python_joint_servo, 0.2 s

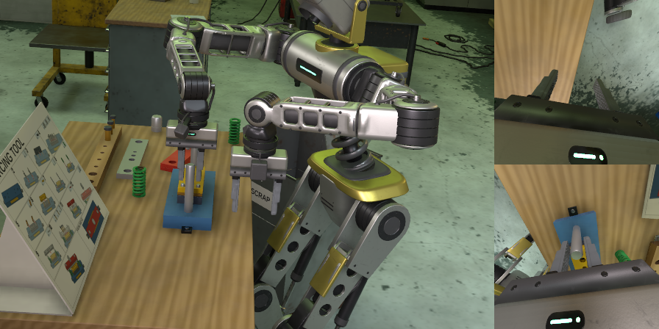R joints 97 3 -99 82 -81 82 13, 428 55 123, 0 0 -100, 90 -43 0, 28. L joints 112 66 -112 118 -83 84 -66, 380 280 141, 0 0 -100, -90 44 0, 68. Torso joints 378. Base. Camera 1075 1547 833, -43 -82 -38, -90 44 7
right.servo_j([1.702, 0.059, -1.736, 1.432, -1.420, 1.432, 0.230])
right.gripper.move(0.028)
left.servo_j([1.953, 1.158, -1.955, 2.066, -1.456, 1.469, -1.151])
left.gripper.move(0.068)
torso.move(0.378)
base.move(0.000, 0.000, 0.000)

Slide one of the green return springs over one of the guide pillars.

right.servo_j([1.703, 0.058, -1.735, 1.431, -1.419, 1.435, 0.230])
right.gripper.move(0.035)
